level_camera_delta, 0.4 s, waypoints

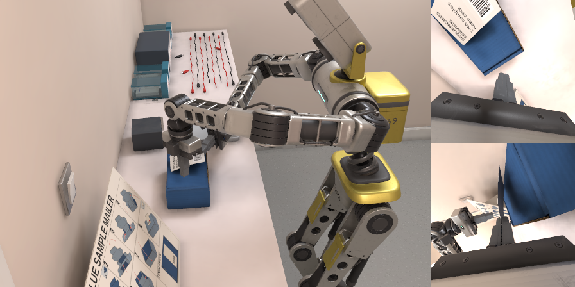R -76 828 1323, -50 21 -84, 11 98 18, 0. L -123 799 1168, 0 100 0, 73 0 -69, 0. Base. Camera 1823, -2 52 85, 100 4 0

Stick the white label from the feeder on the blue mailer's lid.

R499525501500500500499 L470516591500519500500 B500500500
